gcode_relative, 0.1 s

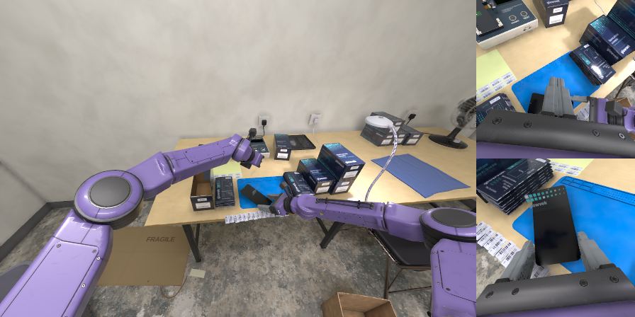R 607 -188 20, 59 58 -56, 70 -72 0, 71. L 675 -150 217, 51 -49 -71, -69 -72 0, 0. Camera 137 -9 647, 80 -8 -60, -10 -100 0

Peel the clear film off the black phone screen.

T1 G91 G1 X1.7 Y0.0 Z1.1 A0.0 B0.2 C-3.1 S65.9
T2 G91 G1 X1.2 Y6.7 Z15.7 A-0.1 B0.0 C1.9 S0.0
